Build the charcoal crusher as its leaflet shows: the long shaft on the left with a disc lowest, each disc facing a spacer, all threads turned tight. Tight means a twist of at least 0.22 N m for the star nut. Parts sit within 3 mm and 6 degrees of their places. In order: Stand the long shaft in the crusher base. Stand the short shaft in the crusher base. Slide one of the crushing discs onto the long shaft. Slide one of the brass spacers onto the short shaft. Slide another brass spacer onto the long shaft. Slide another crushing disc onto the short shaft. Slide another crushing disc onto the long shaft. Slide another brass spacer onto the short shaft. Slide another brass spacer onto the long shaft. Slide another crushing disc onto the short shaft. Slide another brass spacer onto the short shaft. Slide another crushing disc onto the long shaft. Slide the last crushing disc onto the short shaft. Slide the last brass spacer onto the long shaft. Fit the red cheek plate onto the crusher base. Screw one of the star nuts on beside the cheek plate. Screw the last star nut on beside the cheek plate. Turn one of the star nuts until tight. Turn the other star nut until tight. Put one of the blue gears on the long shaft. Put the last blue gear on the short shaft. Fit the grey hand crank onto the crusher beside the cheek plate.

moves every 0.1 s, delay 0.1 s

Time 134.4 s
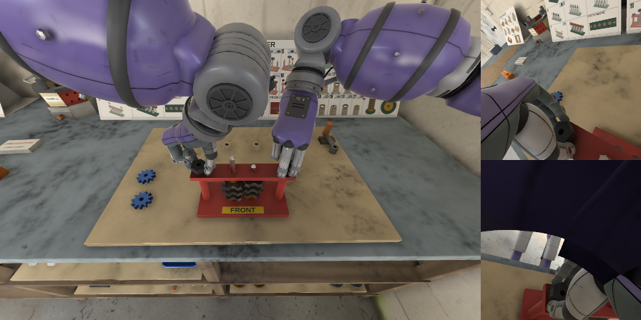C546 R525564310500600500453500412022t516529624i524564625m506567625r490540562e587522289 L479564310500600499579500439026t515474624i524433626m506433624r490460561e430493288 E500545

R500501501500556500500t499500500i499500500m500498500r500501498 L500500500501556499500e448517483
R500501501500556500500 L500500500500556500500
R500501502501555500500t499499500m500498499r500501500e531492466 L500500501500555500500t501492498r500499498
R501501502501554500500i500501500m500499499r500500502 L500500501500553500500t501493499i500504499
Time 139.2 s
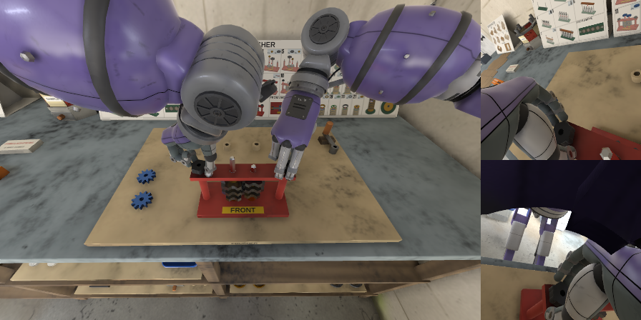C546 R525565310499600499461499408035t515521624i523571625m506571625r490540566e589522288 L479565310501600500584499446034t515477624i524429625m507428625r490460566e427497289 E500545

R500500501501485499500t500503500i500497500m500496500 L500499500500485500500t500497500i500503500m500504500
R500500500t500503500 L500500500500497500500t501494498i500503499
Rt500501500m500499500 Lt502483496i499507498m499507498r500500497
R500500500500501500500t500509498i500495499m500496498r500500498 L500500500500501500500t502480495i499509498m499508497
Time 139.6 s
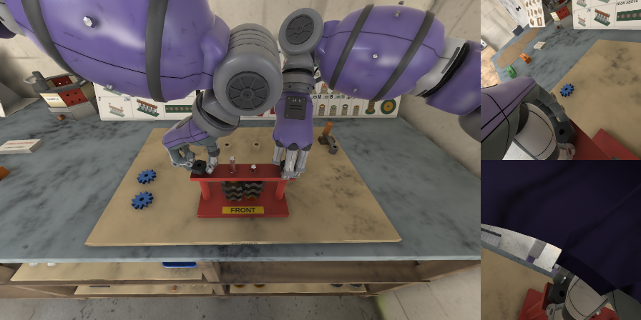C546 R525565310500600500483500401028t516524624i523567625m506567625r490540566e582522292 L479565310500600500594500467027t515475624i524433625m507431625r490460566e434493289 E500545

R500500500500517500500i500496499r500500497 L500500500500517500500t502481495i499509498r500500497
R500500500500539499500i500496499m500495498e528498484 L499500501500539500500r500500497
R500500500500552500500t500507499i499496499r500500497 L499500501500552500500t501485496i499508498m500504499e464499486
R500500501501555500500m500494499r500500497 L500500501500555500500t501488496i499506498m500503499r500500497
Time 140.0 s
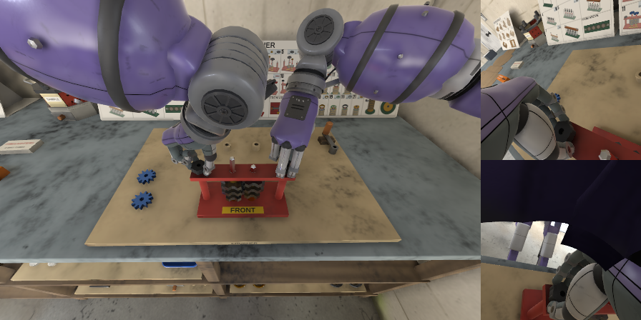C546 R525565310501600500447500415023t515528623i524565625m506567625r490540563e588522289 L479565310500600500576500434024t515473624i524433625m506434624r490459561e429493288 E500545

R500500501500556500500t501507499i499496499e540497467 L500500501500557500500t501490497i499505499m501502499r500499497e445523483
R500500502500555500500r500500497 L500500501500556499500t501491498i499504499m501501499
R501501502501554500500t500504499m500495499 L500500501501554499500m501502499r500499498
R501500502501554501500t499502499i499497500r500501497e524488468 L501500501501553500500t502488497i499505498r500499498e453522469
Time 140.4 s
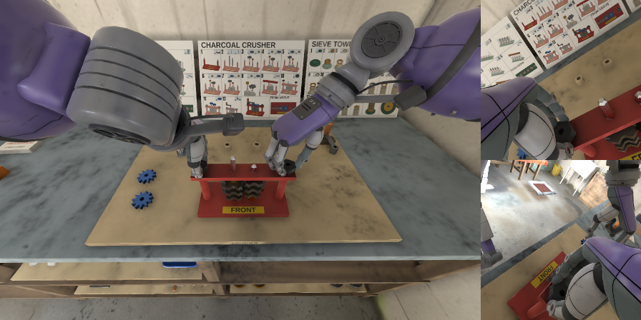C546 R525565310501600499402501483022t517529624i524565625m507567625r490540560e605521276 L479565310500600499501499400025t514474624i523433625m506433624r490459558e408500280 E500545

R502500502501550501500t498501500i499498500m499496499 L501500501500550500500m500503499
R502501502501547500500t498500500m499497499r500501500e511485481 L501500501500547499500t503486497i499507499m500505499r500499499
R502501502501543500500t498499500i500498499r500500502 L501499501500543499500t503484496i499508499m500506499
R503501502500542500500t498499500m500498499r500500504 L502499501501542500500t502483496
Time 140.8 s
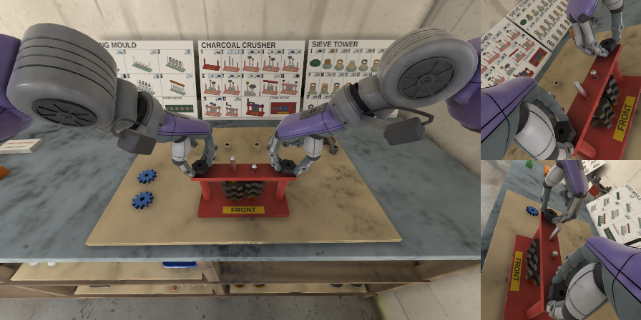C546 R525565310500600499415501552023t517528624i524565625m506567625r490542558e612515265 L479565310500600499434500425024t514473624i523433625m506433624r490457556e392510269 E500545

R503501502500542500500t498499500i500499500r500499504e494502509 L502500500501542500500t502485496m500505498e499506501
R503500502501542499500e488507519 L502500500500542500500t501489497i500505498m500502499
R503500502501546499500t499501500i499497500m500496499 L502500500500546500500t501492498i500504499m500501500
R502501502500548499500 L502500499500548500500t501493498i500502499m500499500
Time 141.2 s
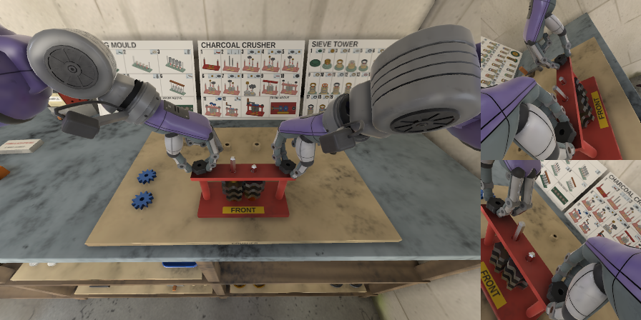C546 R525565310499600499463501593026t516526624i525567626m506567625r490541562e610515268 L478565310500600500402500479025t515474624i524434625m506434624r490457556e391513269 E500545

R502501501500551499500m500497500e459479534 L502500499500551500500t500493499e524510528
R502500500500554499500i499498499e451475533 L502500499500555501500
R502500500500555499500t499502499m500499500r500500501e447474528 L502500498500557501500t500490498i499504499m501502499
R502501500500557499500e445472521 L502500498500558501500t500488497i499505499
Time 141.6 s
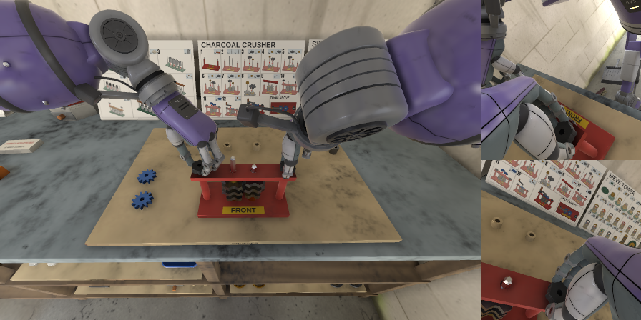C546 R525565310499600499539501592026t516524625i525566626m506566626r490541562e593507282 L479565310501600501416500554026t515475624i524434625m506433625r490457556e400518280 E500545

R502500500500556499500r500500501e450469511 L502500498500557501500
R502500499500553499500t499502500i499499500e457475506 L502500498500554502500t500491498i500504499
R502500499500534499500t500501500i500499500 L501500498500535502500t500497500i500501500m500501500
R501500499500509499500t501500500i500501500m500501500r500500499 L501500498500510502500t500501500i500499500m500499500
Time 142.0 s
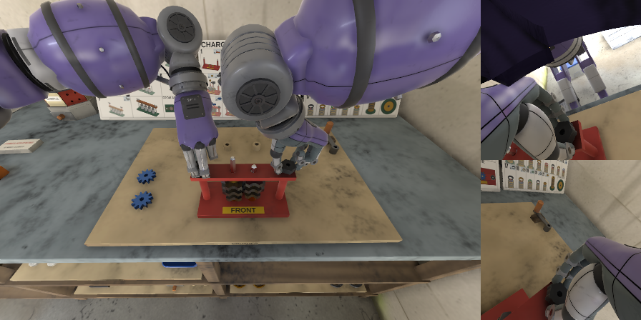C546 R525565310500600500593500538028t515522625i524566625m506565625r490541563e572495288 L479565310502600500478500597025t515474624i524434625m507434624r490457556e417519292 E500545

R500501499500482500500t501500500m500502500 L500500498500483501500t500502500i500498500m500498500
R500501500500460501500t501500500i500502500m500503500e524497489 L499500498499461501500t500502500i500497500m500497500e471500485
R500500500500451501500t500499500i500503500m500503500 L499500499499451501500t500501500i500497500m500497500
R500500499500449500500t499496500i500507500m500507500r500500501 L500500500500450500500t501503500i500495500m500495500r500501501e463496474
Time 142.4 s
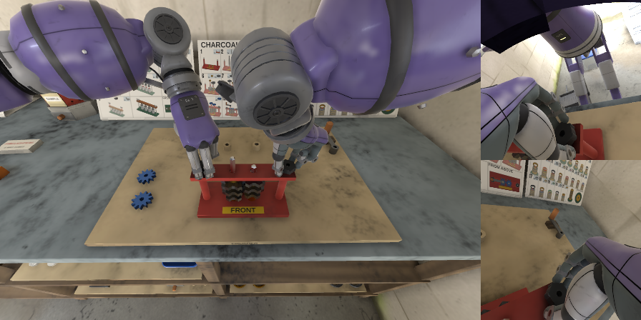C546 R525565310500600499575500566032t517520625i524567625m506568625r490541562e575494286 L479565310500600500446500584031t515478625i524431625m507431624r490457556e413520290 E500545

R500500499500448500500m500507500r500500502e549521481 L500500500500449500500m500495501r500501505
R500499500500449501500t499499500m500505500r500500503 L500500500500449500500r500503506
R500499500500449501500 L500500500500449500500r500502506
R500500500500449501500 L499500500500450499500i500499500r500501505
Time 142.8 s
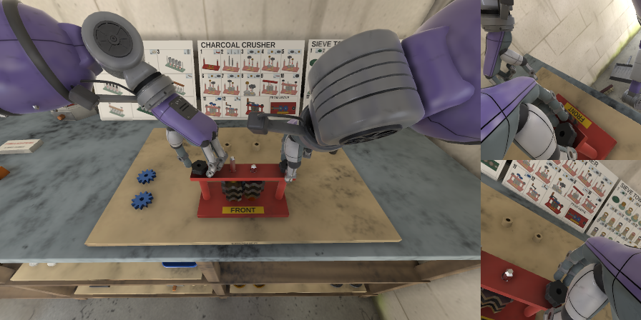C546 R525565310500600499506501600041t516518625i524574625m506575625r490540565e595501278 L479565310499600500402499522039t515480625i524427625m507426625r490460561e398517278 E500545

R500500500501454501500t499501500r500500501e533520471 L500499499500454499500e484485476
R500500501501456501500 L500500499500456500500
R501499501500459501500 L500500500500459500500r500500501
R501500501499459501500i499500500 L500500500500459499500e500494497
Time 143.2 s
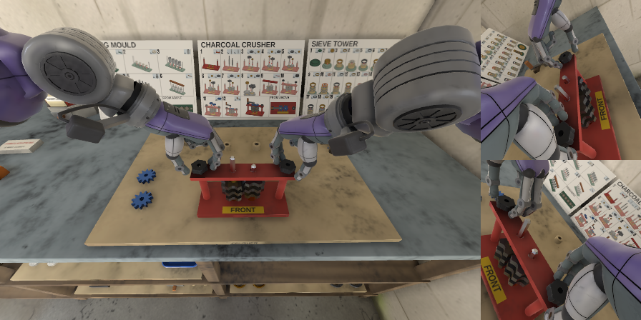C546 R525565310501600500441500581040t515519625i524574625m506575625r490540566e610510266 L479565310500600500410500456039t515481625i524426625m507426625r490460565e390512268 E500545

R500500501500459500500 L500500500500459499500e504507507
R499500501500458500500e499515508 L500500501500458500500e509509516
R500500501500456500500 L500500501500455500500
R501501500500453500500 L501499501500452500500
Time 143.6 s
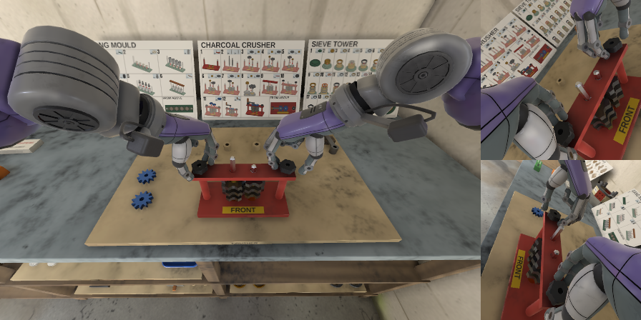C546 R525565310501600500405501531040t515519625i523574625m506575625r490540566e612516265 L479565310500600500453500412039t515481625i524426625m507426625r490460566e392512270 E500545

R500500500500450501500 L501499501500451500500e540481531
R499500500500449501500 L501500501500449500500
R499500500500450500500 L500500501499449500500e550477526
R500501499500449499500 L500500500499449501500
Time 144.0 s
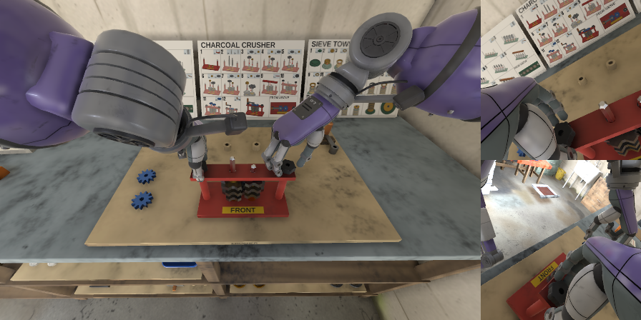C546 R525565310500600500409500459040t515519625i523574625m506575625r490540566e604521276 L479565310501600500525500403039t515481625i524426625m507426625r490460566e407506282 E500545

R500500500500449499500t500503500i500498500m500498500e463500529 L499500500499449501500t500498500i500501500m500502500e549479515
R500500500500449500500t500508500i500493500m500492500 L500501499499449501500t500492500i500507500m500507500e546475508
R500500500500450500500t500513500i500488500m500488500 L500499500500450501500t500487500i500511500m500512500e540480505
R500501500501467499500t500503499i500499499m500499499 L500499500500467501500i500511500m500507500
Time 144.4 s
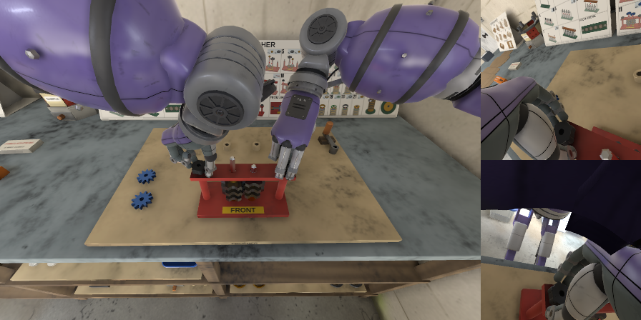C546 R525565310499600499462499407031t515524625i523570625m506570626r490540566e589522288 L479565310501600500585499448031t515476625i524430625m507430626r490460566e427496289 E500545

R500500500501486499500t501510497i500496499m500496498r500500498 L500500500500486500500t501497499i499499500m500502499
R500500500t501521493i499492497m499493496r500500497 Lt503485495i498501498m499505496r500500498
Rt501518495i499492499 Lt505475490i498507496m499510494r500500497
R500500500500502499500t501518495r500500497 L500500500500502500500t505475491i499509497m499511495
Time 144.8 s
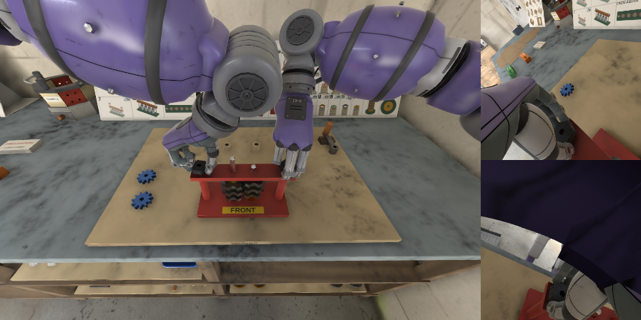C546 R525565310499600500483499401023t516528624i524565625m506567624r490541564e583522292 L479565310501600500594500467025t514473624i523433625m506432625r490460565e433495290 E500545

R499500499500519499500t501521493i499494498m500491497r500500497 L499499501500519500500t505474491i499513497m500513496r500500497
R499500499501541499500t501523492i499492497m500490496e530499483 L499499502500541500500r500500497e476497490
R500500500501553500500t501526491i499491497m500489496r500500497 L500499502501553500500i499514497
R500500500500555500500t501524492i499492498e541497470 L501499502501556499500t505475491r500500497e455503481
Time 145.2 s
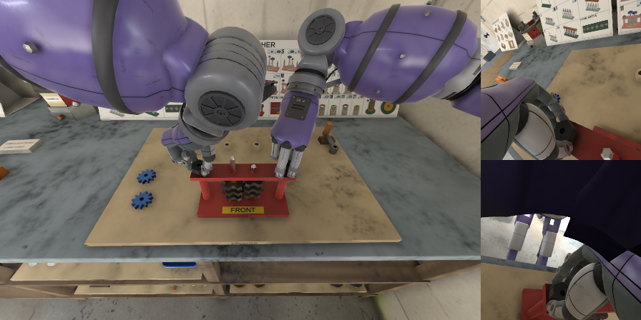C546 R525565310501600500446501416021t516529624i524564624m506567624r490541561e589522289 L478565310500600500574500433020t514470623i524434625m506436624r490460561e428494288 E500545

R500500501500556500500t500517495i499496499m500492498r500501497 L502499502500557499500i498513496
R500500501501556500500t500519494i498495499m500490497 L502499501500557500500r500499497
R500500501501556501500t500517494m500491497r500501498e530492466 L503499501501557500500e448523471
R501500502501554501500t500520493i498493498m500489496r500501498 L503499500501556499500
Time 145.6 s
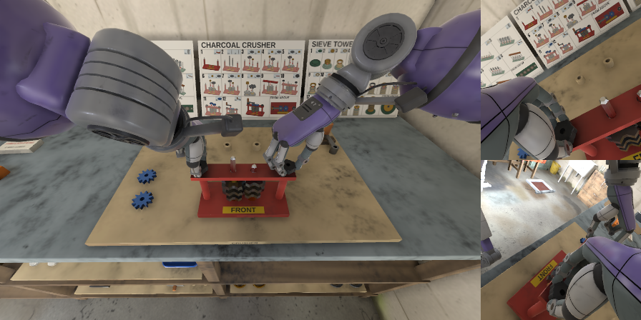C546 R525565310501600500401501484021t517530624i524565625m505567625r490541557e605521275 L478565310500600499501499400020t514470624i523434625m506436624r490459558e408499279 E500545

R501500502500550501500t500523491i498490497m500488495e515483476 L503499500500552499500r500499499e464521472
R501500503500545500500t499523491m500487495r500501499 L503499500500546499500
R502499503501543500500t499526490i498488496m500485495 L503499499501544499500
R502499503501536500500 L503499499501537499500t506475491r500499499
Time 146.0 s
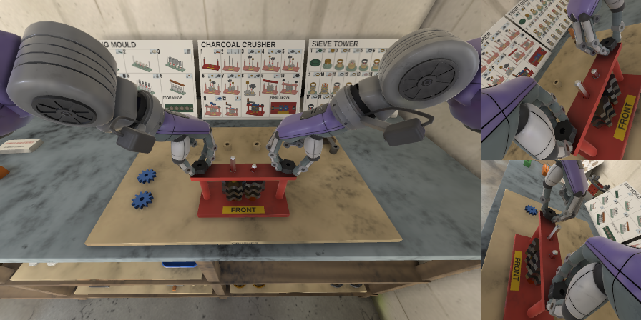C546 R525565310500600499416501554021t517530624i523564625m505567624r490543556e612514264 L478565310499600499434499425020t513470624i523434625m506436624r490458556e392507268 E500545

R503499503501531500500 L503499499500532499500e498506500
R503499503500529499500 L503499498500530499500
R503500503500529499500 L503499498500529499500
R504499502501529498500e486487513 L503499498500529499500
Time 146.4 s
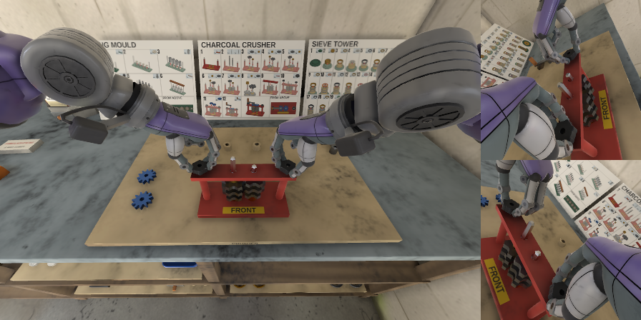C546 R524565310499600499448500586021t517530624i523564625m505567625r490543556e611511265 L478565310500600500407500463020t514470624i523434625m506436624r490457556e390512268 E500545

R504499502501528498500e483485515 L503499497500529500500
R504499502500528499500e480486516 L503499497500529500500
R504499502500528499500e477488518 L503499497500528500500
R504499502500529498500t497526490e475487519 L502499497500529500500
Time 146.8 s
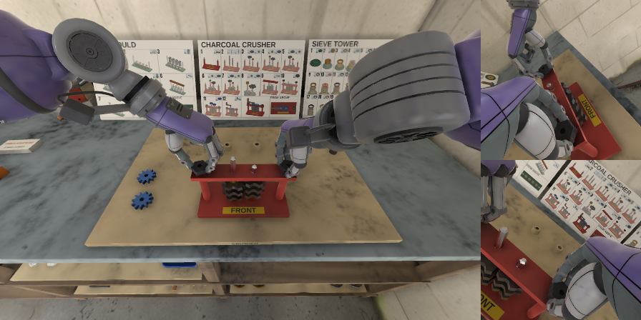C546 R524565310499600500487500599020t518530624i524564625m505566625r490543556e604505271 L479565311500600500400500504020t514470624i523434625m506436624r490457556e393516272 E500545

R504499501500529498500e474486518 L502499497500529500500i498514496m500509497
R505499501500528498500e474489516 L502499496500528500500
R505499501500529498500e474491516 L501499496500529500500
R505499500500529499500e474492514 L501499497500529500500
